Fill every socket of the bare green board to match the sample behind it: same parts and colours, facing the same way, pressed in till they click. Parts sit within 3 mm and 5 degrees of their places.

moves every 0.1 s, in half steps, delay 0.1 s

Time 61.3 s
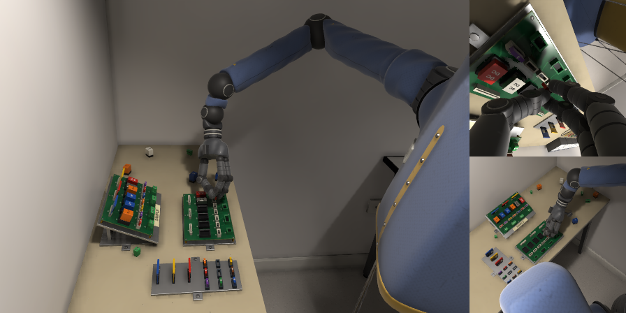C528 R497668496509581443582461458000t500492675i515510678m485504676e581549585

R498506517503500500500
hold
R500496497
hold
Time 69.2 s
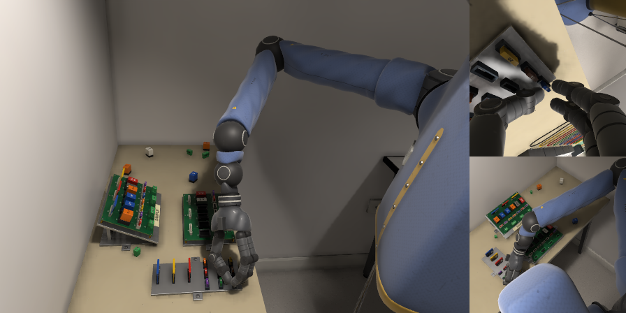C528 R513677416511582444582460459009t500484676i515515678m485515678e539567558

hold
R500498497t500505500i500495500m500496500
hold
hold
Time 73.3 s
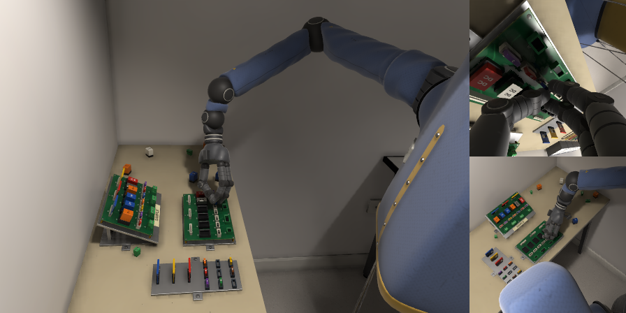C528 R498672493509582444582462458000t500492675i515509678m485505676e580552585

hold
hold
R497500497t500512494i500484493m500492496
R495502497t500517492i500480491m500488495
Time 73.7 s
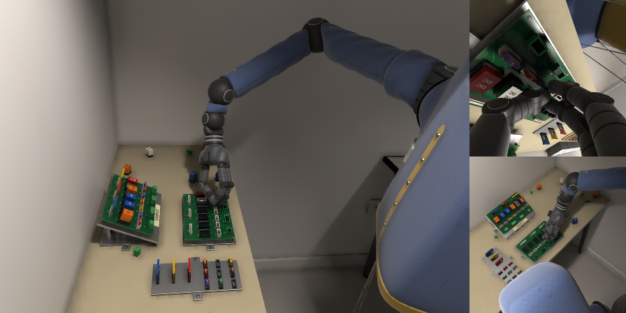C528 R498672493509582444582462458000t500493675i515509678m485505676e580553585

R492502496t500517491i500480490m500488494
hold
Ri500479490
hold
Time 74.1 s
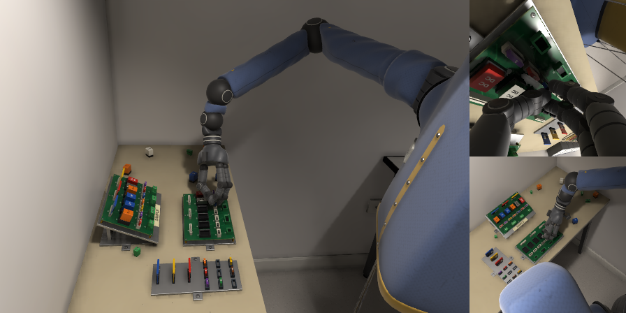C528 R497673492509582444582462458000t500494675i515509678m485504675e579553585

hold
R499504498
R496506498
R496508498
R497508500e497500500
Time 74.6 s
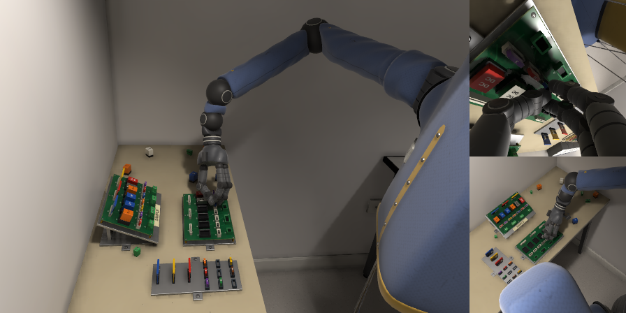C528 R497673492510582444582462458000t500494675i515510678m485504675e578553585

hold
hold
hold
R497508500
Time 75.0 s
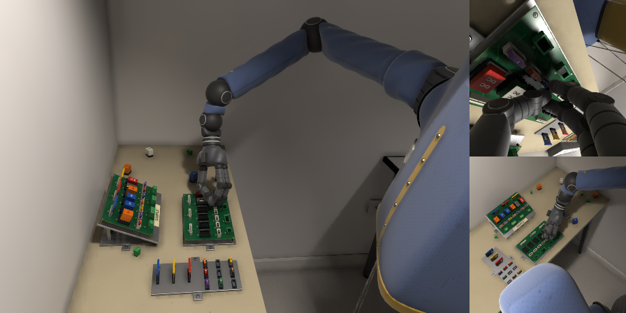C528 R496673492510582444582461458000t500494675i515510678m485504675e578552584

R497512500
R497514500501500494500
R497514500501500489500
R497512500502500490500t500518490i500480492
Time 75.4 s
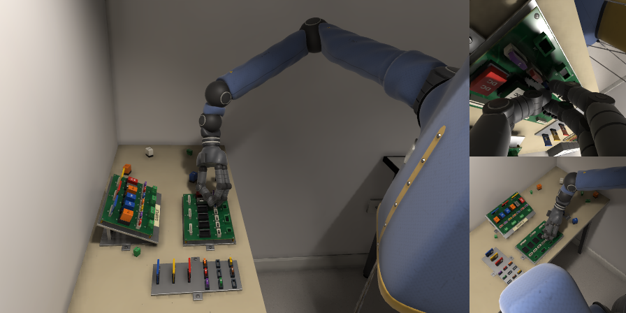C528 R496674493511582443581460458000t500494675i515510678m485504675e576553584

hold
hold
R503504497t500513493i500484494m500491496
R505498493t500504498i500494498m500497499
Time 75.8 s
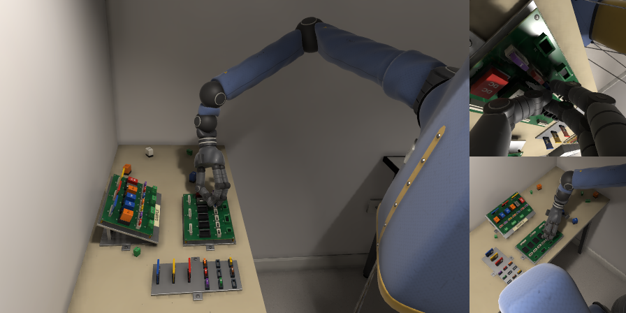C528 R496674493515581444579456458000t500495674i515511678m485504675e573552582

R503496495t500499500i500501500m500501500
R503494495t500498500i500502500m500502500
R502488496t500497500i500504500m500503500
R502482496i500504500m500503500
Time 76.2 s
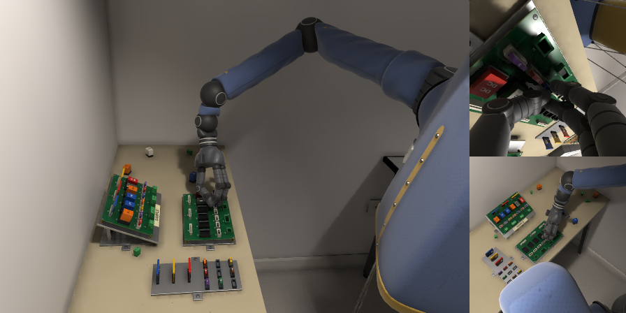C528 R496674493515582444580457458000t500493675i515512678m485506676e574552582

R502484499
Rt500496500i500499500m500504501
Rt500495501i500499500m500504502
R500498497t500495501m500504502
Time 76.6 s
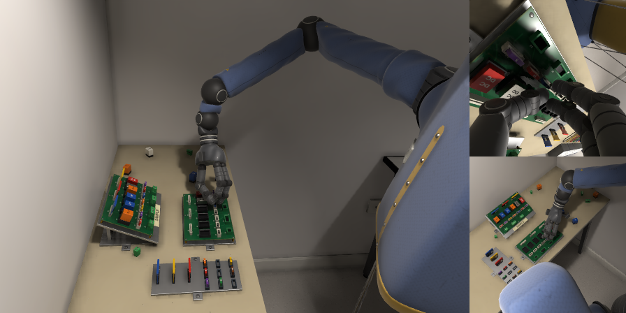C528 R496672492514582444580457458000t500490675i515515678m485509676e575551583

Rt500496501m500504501
R502492496t500497501i500501500m500503501
R502486493m500503500
R499482474
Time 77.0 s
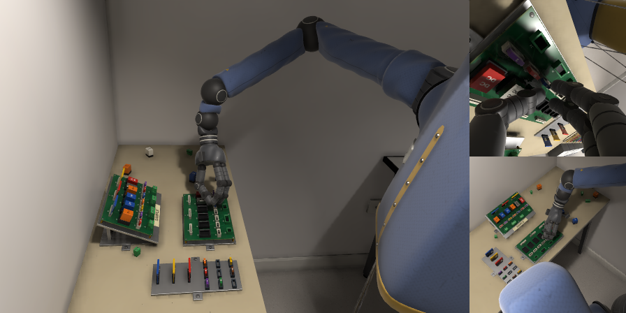C528 R496672492515582444580457458006t500485676i515515678m485513678e575551583

R499484449m500501500
R498490416500500503500e469502484
R496496392
R497498378500500503500
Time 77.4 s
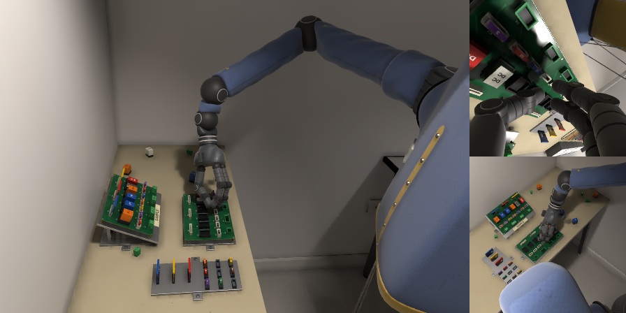C528 R496669483514582444580457458008t500484677i515515678m485515678e571551581

R497500375500500503500
R497500375498500504500e441522463
R497500375498500504500e437518459
R497500378498500504500e437522456
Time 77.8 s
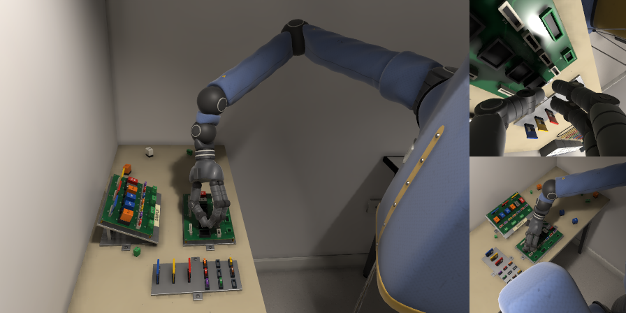C528 R495670458513582444581459458008t500484677i515515678m485515678e559554574

R496502383e438524453
R497508409e450524461
R498512439e466518471
R500508469e485514492
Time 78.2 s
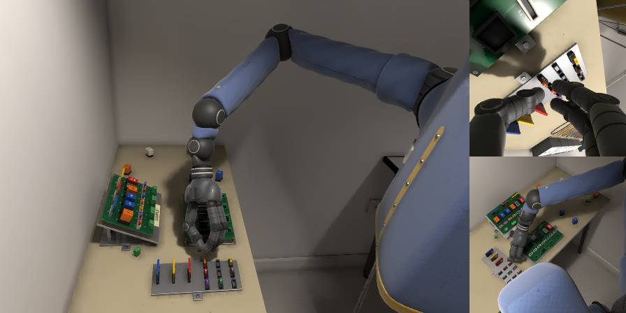C528 R493671435512582444582460458008t500484677i515515678m485515678e545558563

hold
R500498497500500503500
R502498499
hold
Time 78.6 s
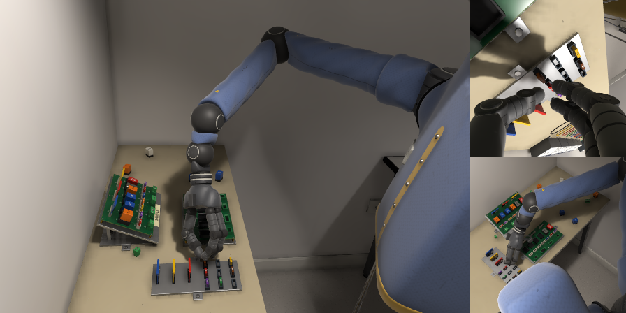C528 R493672431511582444582461458008t500484677i515515678m485515678e543559562

R500500497
R500508497
R500518497500502500500
R500524497
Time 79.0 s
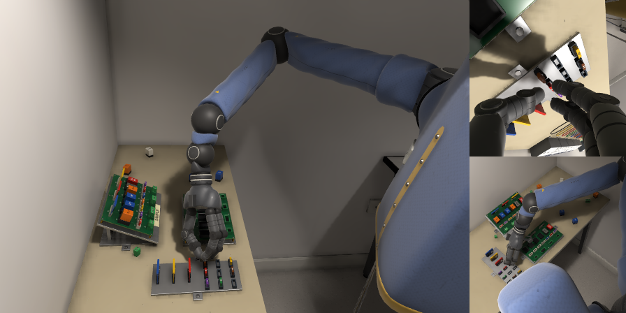C528 R493673431511582444582461458008t500484677i515515678m485515678e543560562

R500524497
R500514497
hold
hold
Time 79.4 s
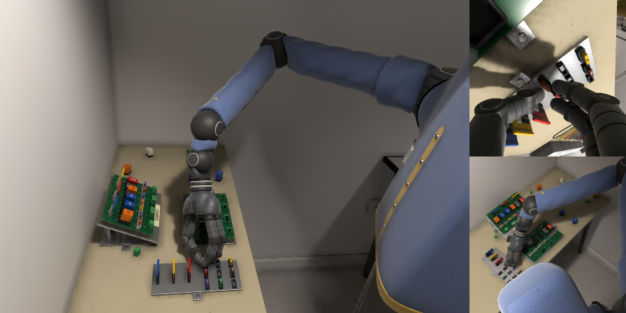C528 R493678431510582444582461458008t500484677i515515678m485515678e542563561

hold
Rt500505500i500495500m500495500
hold
Rt500505500i500495500
Rt500505500i500495500m500495500
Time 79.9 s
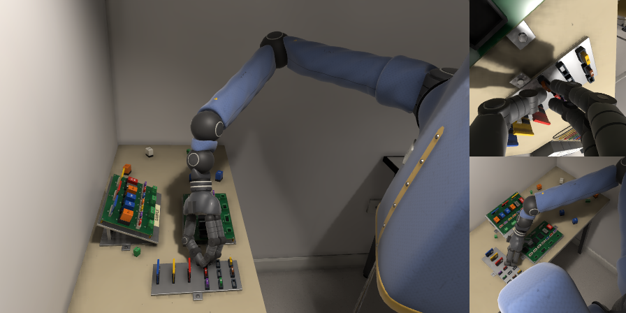C528 R493678431510582444582461458001t500488677i515512678m485511678e542563561

Rt500502499i500498499m500499499
R503498497t500506497i500495498m500496498
Rt500509495i500492496m500494497
Rt500510495i500491496m500493497
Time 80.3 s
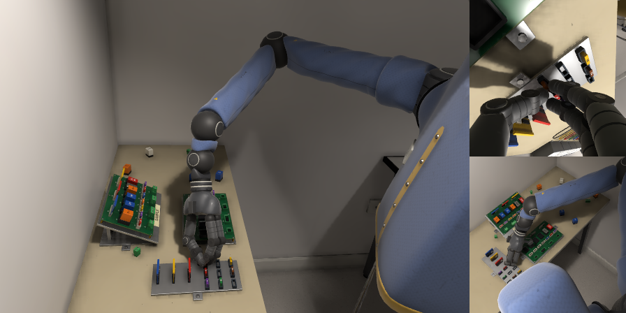C528 R493678431510582444582461458000t500491676i515510678m485508677e542563561

hold
Ri500491496
Rt500507497
hold
hold
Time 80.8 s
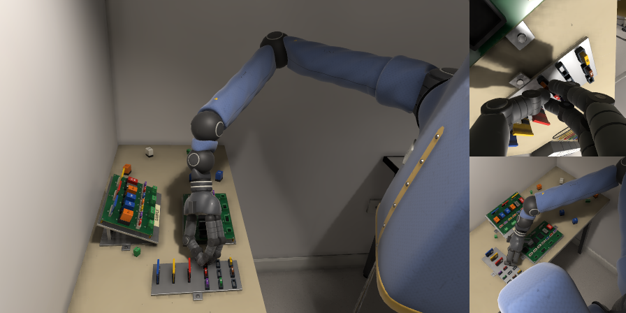C528 R493678431510582444582461458000t500492675i515510678m485505676e542563561

R500482497
R501466502
R505452527e526466522
R507452559e546464537
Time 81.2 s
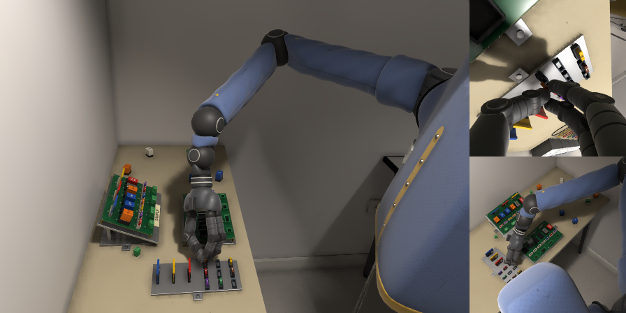C528 R493673432510582444582461458000t500492675i515510678m485505676e543562562

R510464593e568468553
R512484615e580480561
R514494626500498500500e584484560
R513496628e582486554
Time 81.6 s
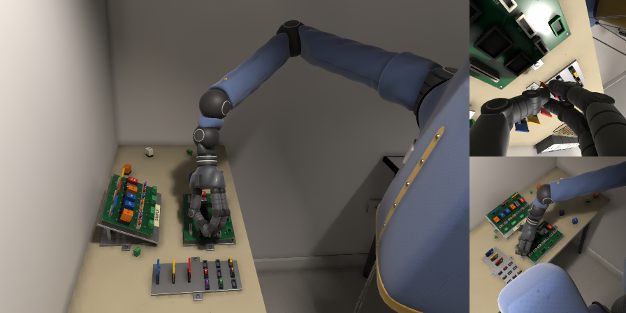C528 R495668452509582443582461458000t500492675i515510678m485505676e556555572

R513496625501500502500e581484547
R512500618501500502500e573490538
R510504593e552496525
R507510565e530502514
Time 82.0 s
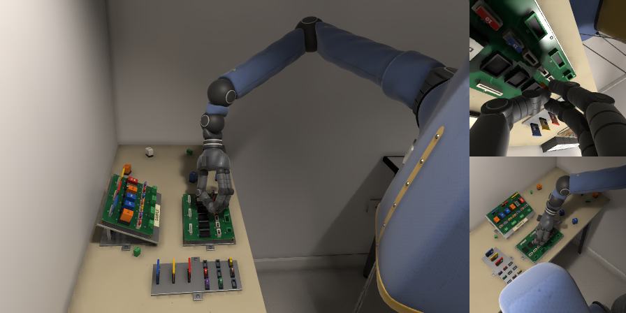C528 R498668478509582443583462458000t500492675i515510678m485505676e573552582

R501506533e512502505
Re503498503
hold
hold
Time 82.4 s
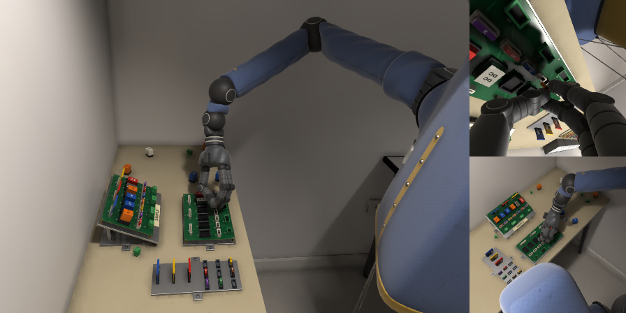C528 R498669484509582443583462458000t500492675i515510678m485505676e578552584

R503500497
hold
R503502497
R503506497
R504512499i500490496
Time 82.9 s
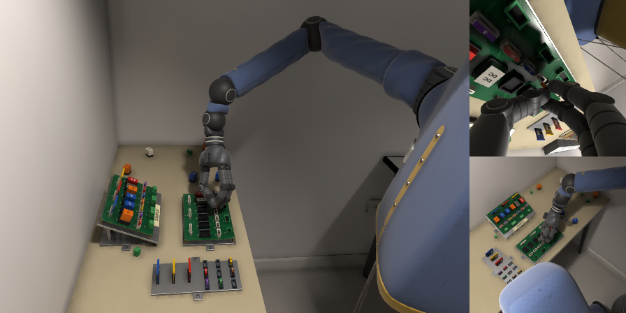C528 R499669484509582443582462458000t500492675i515510678m485505676e578551584

R504514499
R504512499
hold
hold
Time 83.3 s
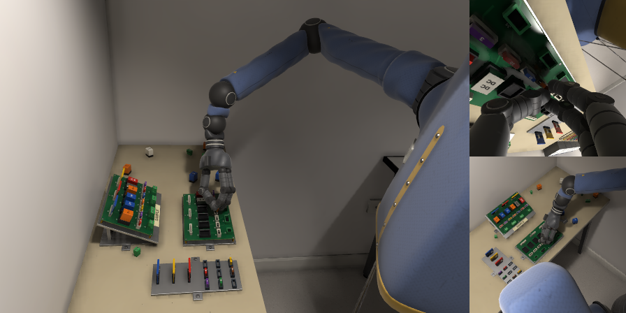C528 R499672484509582443582462458000t500493675i515509677m485505676e577553584

hold
R497500497t500512494i500486493m500492496
R495500497t500516492i500482491m500488495
R493500498i500481491
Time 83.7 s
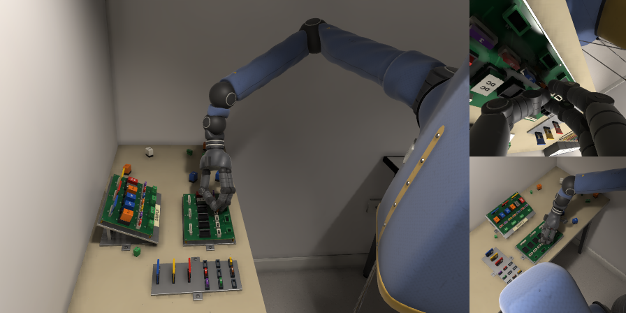C528 R499672484509582443582462458000t500493675i515509678m485505676e577553584

R493500498t500516492m500489495
R493502498m500489495
R495502497
hold
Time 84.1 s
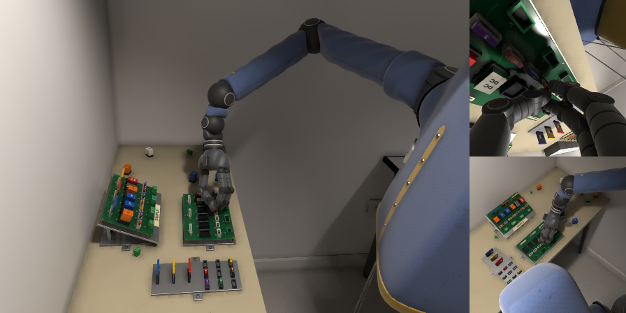C528 R498672484509582443582462458000t500494675i515510677m485504676e576553584

hold
hold
R499504498
R499506498i500480491
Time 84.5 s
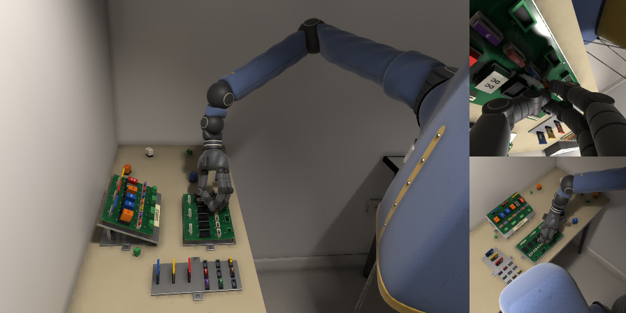C528 R498673484509582443582462458000t500494675i515509677m485503676e576553583

R500508500
R500508500
hold
R500506497
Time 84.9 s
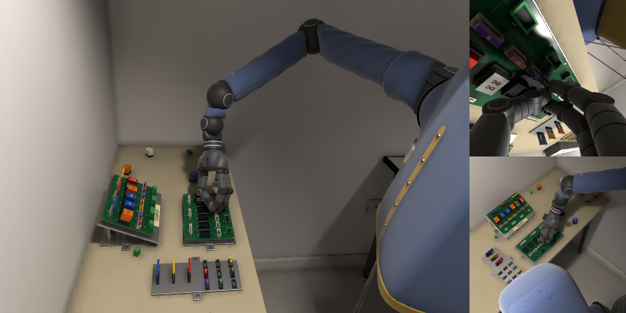C528 R498673485509582443582462458000t500494675i515510677m485504676e576554583

hold
hold
R500508497
R500510497i500479490
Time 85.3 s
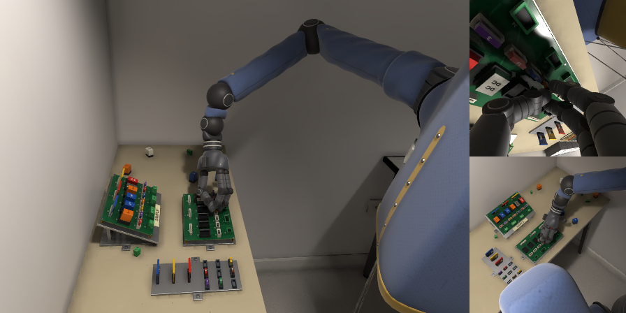C528 R498673485509582443582462458000t500494675i515510677m485504676e576554583

R500514497502500493500
R497512497503500487500
hold
Rt500518490i500482492
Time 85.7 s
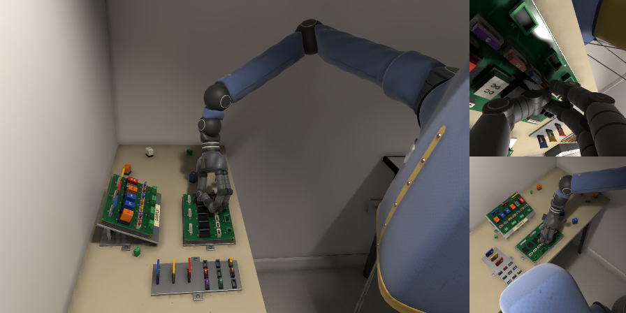C528 R498674485513582444580458458000t500494675i515510677m485504676e572554582

hold
hold
R503502497t500509496i500490497m500494498
R505496496t500499500i500499500m500499500
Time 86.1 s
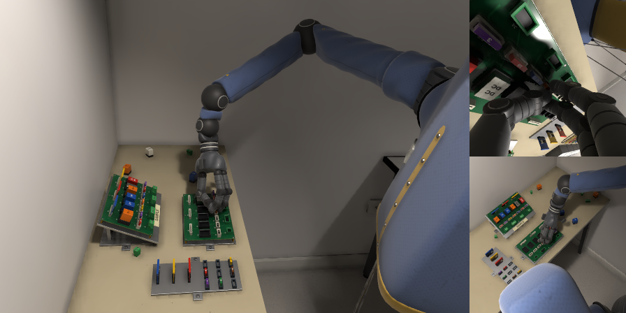C528 R497675485515581444580457458000t500495674i515511677m485504676e571554581

R503494495t500498500i500501500m500501500
R503494495t500497500i500502500m500502500
R503488495t500497500i500504500m500504500
R503482497m500503500
